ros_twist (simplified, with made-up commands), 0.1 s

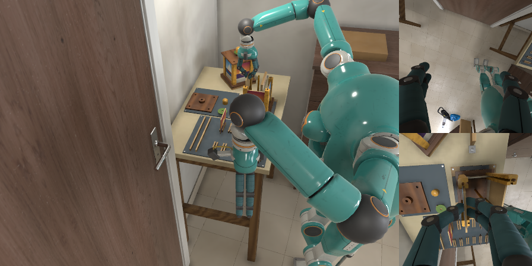R 350 -525 177, -7 3 -100, -97 24 8, 0, tips 0 -9 145, 12 7 146, -12 7 146. L 398 351 417, 0 -1 -100, 0 -100 1, 126, tips 0 75 145, 12 -74 147, -12 -74 147. Base. Camera 430 937 1111, 9 -74 -66, -100 -7 -5

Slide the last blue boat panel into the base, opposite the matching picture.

right_twist: {linear: {x: 0.000, y: 0.000, z: -0.103}, angular: {x: 0.00, y: 0.00, z: 0.00}}
right_gripper: {position: 0.000}
right_thumb: {thumb_x: 0.000, thumb_y: 0.000, thumb_z: 0.000}
right_index: {index_x: 0.000, index_y: 0.000, index_z: 0.000}
right_middle: {middle_x: 0.000, middle_y: 0.000, middle_z: 0.000}
left_twist: {linear: {x: 0.000, y: 0.000, z: 0.000}, angular: {x: 0.00, y: 0.00, z: 0.00}}
left_gripper: {position: 0.126}
left_thumb: {thumb_x: 0.000, thumb_y: 0.000, thumb_z: 0.000}
left_index: {index_x: 0.000, index_y: 0.000, index_z: 0.000}
left_middle: {middle_x: 0.000, middle_y: 0.000, middle_z: 0.000}
cmd_vel: {linear: {x: 0.000, y: 0.000}, angular: {z: 0.00}}
